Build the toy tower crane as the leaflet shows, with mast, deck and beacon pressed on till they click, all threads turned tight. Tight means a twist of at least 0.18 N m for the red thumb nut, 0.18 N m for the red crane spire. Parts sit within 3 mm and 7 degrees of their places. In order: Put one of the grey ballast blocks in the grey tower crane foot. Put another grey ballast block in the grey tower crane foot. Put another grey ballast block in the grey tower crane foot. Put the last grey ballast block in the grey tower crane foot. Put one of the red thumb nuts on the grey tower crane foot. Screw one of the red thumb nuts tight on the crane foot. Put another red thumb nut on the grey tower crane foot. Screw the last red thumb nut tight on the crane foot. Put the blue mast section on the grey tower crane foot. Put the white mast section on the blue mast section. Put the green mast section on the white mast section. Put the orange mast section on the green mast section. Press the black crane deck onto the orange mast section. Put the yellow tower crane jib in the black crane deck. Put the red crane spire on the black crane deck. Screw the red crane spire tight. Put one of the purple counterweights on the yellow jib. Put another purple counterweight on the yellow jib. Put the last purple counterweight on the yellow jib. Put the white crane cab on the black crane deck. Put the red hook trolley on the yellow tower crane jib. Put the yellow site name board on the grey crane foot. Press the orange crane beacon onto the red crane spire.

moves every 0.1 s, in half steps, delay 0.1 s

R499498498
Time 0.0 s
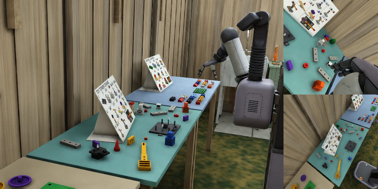C514 R606592747500600500406500533081t513490603i518589604m503590605r489590602e614525674

hold
Ri501500500r500491501
Rm501500500r500464495
Ri502500500m502500500r502446473
Rr502457456
Rr502480460
hold
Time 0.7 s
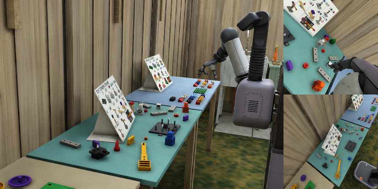C514 R606592747500600500406500533081t513490603i520589604m505590605r491534569e614525674

hold
Rr500500498
R499500498
R497504504500502500500
R496510513502508499500e504502512
R492520527502514499500e507502519
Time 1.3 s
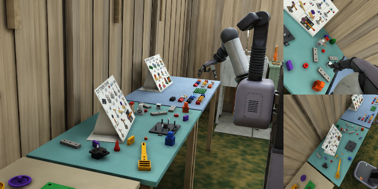C514 R606592747500600500406500533081t513489603i520589604m505590605r491533556e614525674

R489530540504520498500e511502526
R485540553504526500500e514504536
R480548565507534501500e516508544
R474554572508540503500e519510549
R471558578509546504500e522514554
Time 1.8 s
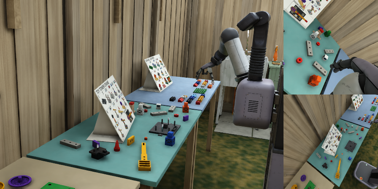C514 R604598756501600502411500546081t513489603i520589604m505590605r491533556e616526680

R468562582508552507500e525516561
R466564586507560510500e528520567
R464564587509566513500e532526569
R464562582509572518500e537530571
R467558576508578520500e540534572
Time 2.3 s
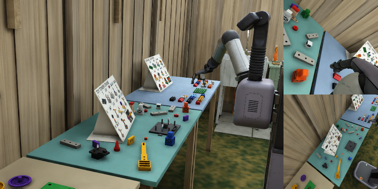C514 R598611773498600506433494574081t513489603i520589604m505590605r491533556e620529692

R473552568508584523500e542538571
R480546560505588527500e543544570
R487540552505592527500e547548568
R496534540503594528500e549552567
R508530528500594525500e546554562
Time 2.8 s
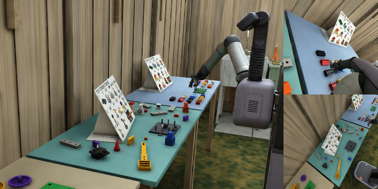C514 R592622787488598515485484597081t513489603i520589604m505590605r491533556e628537705

R516526514497594524500e541556557
R526522502495592521500e538556550
R531520491491590518500e537554544
R537516481490586514500e534554539
R539512475490580512500e532552535
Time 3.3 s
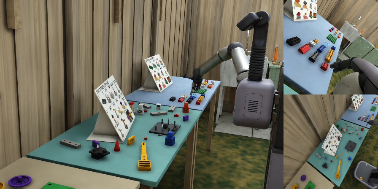C514 R595628791484596522548488587081t513489603i520589604m505590605r491533556e636547716

R541508470489572508500e529548530
R537506467488564504500e526544525
R534504466488556502500e522540520
R529502469489546501500e518534518
R525500474491538500500e514528513
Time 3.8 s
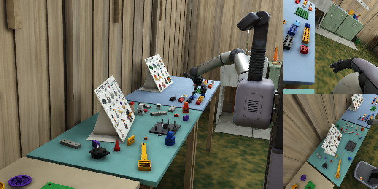C514 R603630785490597521586498551081t513489603i520589604m505590605r491533556e643557722

R518498479493528499500e509520509
R510498486e505514506
R504498491497508499500
hold
hold
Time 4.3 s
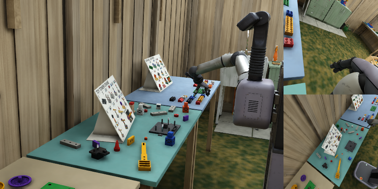C514 R606630782493598518593500537081t513489603i520589604m505590605r491533556e644560723

hold
hold
hold
R501498497
hold
R501496497
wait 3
R482454487500502500500t500505501i500492501m500495500
R464408478500504500500t500512501i500485501m500488500
R448368469503504501500m500488500e474448475
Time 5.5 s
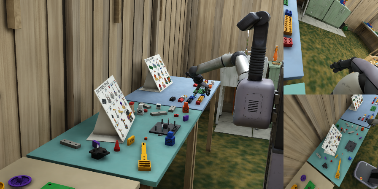C514 R606629781493598518593500537081t513491604i520587605m505589605r491533556e644559723

R441354465503506501500t500512500i500496500m500488500e469448471
R440352463t500505500i500496500m500495500e461448468
R441352465500506500500t500502500i500499500m500499500e452450464
R440352463t500512500i500492500m500495500r500500499
R443360464500504500500t500502500i500499500m500498500e436448450
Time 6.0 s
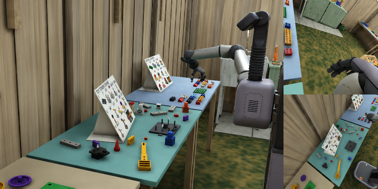C514 R594599775493598519594500533057t513504604i520573605m505575605r491533556e636547716

R458396472t500513499i500494500m500493499r500500499e449460459
Rt500496500i500502500m500501500
Rm500501500
Rr500500501
hold
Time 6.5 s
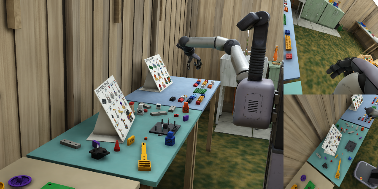C514 R587583771493598519595500532051t513508605i520571606m505572605r491533555e629542711

hold
hold
B503500506
R499498498 B508500516
B515501527
B521501538
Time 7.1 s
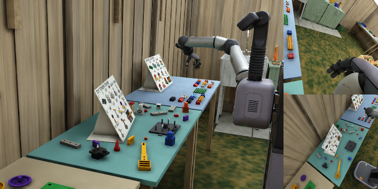C514 R583583770493598519594500534053t513507605i520572606m505572605r491533556e626542711

B526502548
R497500497 B530502557
B534503565
B537503571
B540504575
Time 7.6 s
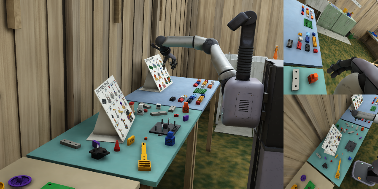C514 R541583759489598518586500551053t513507605i520572606m505572605r491534556e594542708

B541504578
B542504579
B541504579
B540504576
B538504572
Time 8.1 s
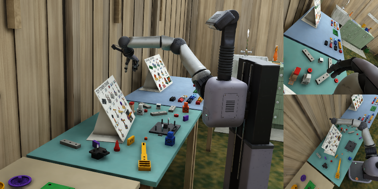C514 R477583722485598514566500575053t513507605i520572606m505572605r491533556e539542689

B535503567
B531502560
B527502551
B522502541
B516501531
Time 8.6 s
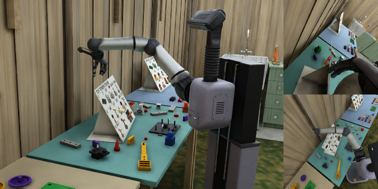C514 R442583688482598510549500587053t513507605i520572606m505572605r491534556e514542671

B510500520
B504500509
hold
hold
hold
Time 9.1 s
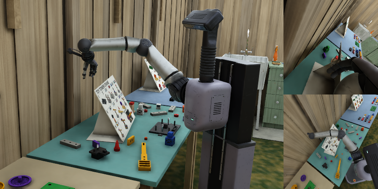C514 R434583676482598509543500590053t513507605i520572606m505572605r491533556e506542664

hold
R487498451500504500500
R473500404501506503500e464500418
R461508365501508503500
R457524351501510503500
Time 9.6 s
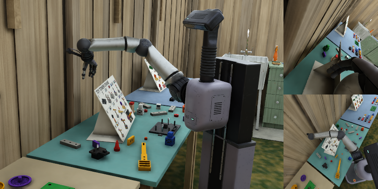C514 R432583671481598509544500590053t513507605i520572606m505572605r491534556e504542660

R460552360501510503500
R466582377501508503500
R473610398499506502500
R481628418499504502500
R484640434499504502500
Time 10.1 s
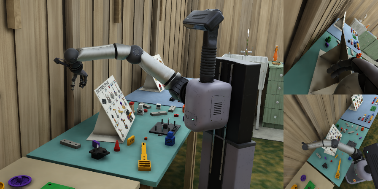C514 R423596643480597512550500587053t513507605i520572606m505572605r491533556e492552637

R487646443499504502500e465572465
R489648446499504502500e466582463
R491648446499504502500e468592458
R492646449499504502500e474600453
R493642453e479610451
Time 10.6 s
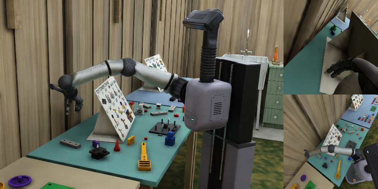C514 R421623633480597512552500585053t513507605i520572606m505572605r491533556e487564630

R495628465500502500500e486610459
R498610476500502500500
R500574487
hold
hold
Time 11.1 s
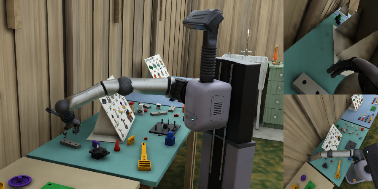C514 R419647626480597513554500584053t513507605i520572606m505572605r491533556e484584622

R503502499
hold
hold
R503518497t500504500i500496500m500496500
R506536496501500503500t500505500m500495500
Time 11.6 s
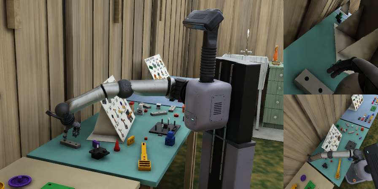C514 R419649626480597513554500584053t513507605i520572606m505572605r491533556e484586622

R506544496i500496500m500495500
R504538499t500504500i500495500m500495500
R504524499t500504500i500495500m500495500
Rt500504500i500495500m500495500
Rt500504500i500494500m500495500
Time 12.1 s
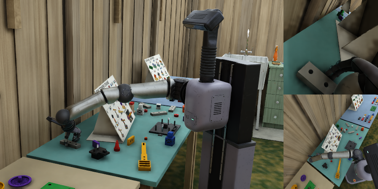C514 R420657625479597513554500584037t513514605i520564606m505563605r491533556e484591621

Rt500504500i500494500m500495500
Rt500504500i500494500m500495500
Rt500505500i500494500m500495500
Rt500502500i500498500m500499500
Rt500509498i499496499m500497499r500500499
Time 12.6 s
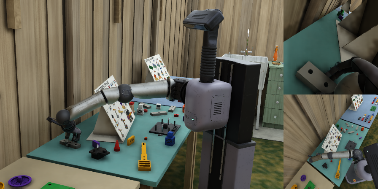C514 R420657625479597513554500584029t513516605i520558606m505558606r491533556e484591621

Rt501516496i499493498m500494498r500500497
Rt502520495i499491497m500492497
hold
Rt502519495i499489497m499490497r500500498
Rr500500498
Rr500500498
R501490498t502520495r500500498
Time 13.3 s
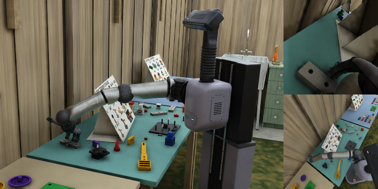C514 R420657626479597513554500584027t513518604i520557605m505557605r491534551e484591621

R501456498
R501414498r500501498
R502378501
R504370501
R504402499r500501498
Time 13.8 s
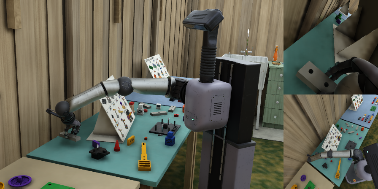C514 R419644625479597513554500584027t513518605i520557605m505557605r491534549e484583622

R504444499
hold
hold
hold
hold
hold
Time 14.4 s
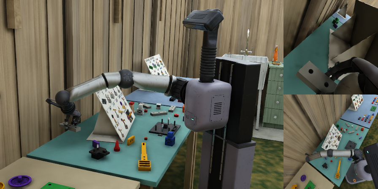C514 R420635625479597513554500584027t513518605i520557605m505557605r491535547e485574623

hold
R503498503
R504500508500498500500
R507502517500494500500e497484528
R510508527500490500500e498476544
R513512536500484500500e499470561
R518516542500478500500e503466573
